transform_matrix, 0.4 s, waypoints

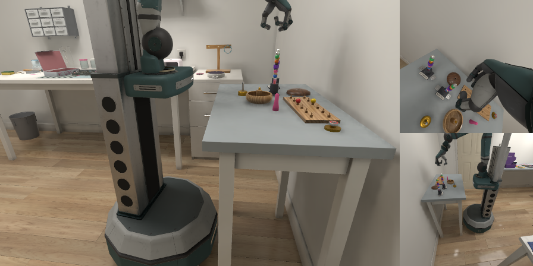R 475 133 1038, -15 1 -99, 97 20 -15, 17, tips 17 24 106, 17 69 108, 6 43 74. Base. Camera 477 -845 1033, -27 88 -39, 96 28 -3
matrix: -0.195 0.969 -0.151 0.475 0.980 0.199 0.010 0.133 0.040 -0.146 -0.988 1.038; gripper: 0.017; thumb: 0.017 0.024 0.106; index: 0.017 0.069 0.108; middle: 0.006 0.043 0.074
base: 0.000 0.000 0.000

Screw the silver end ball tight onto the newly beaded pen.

matrix: -0.252 0.965 0.069 0.449 0.967 0.250 0.039 0.126 0.020 0.076 -0.997 1.058; thumb: 0.016 0.024 0.106; index: 0.017 0.070 0.108; middle: 0.006 0.044 0.073
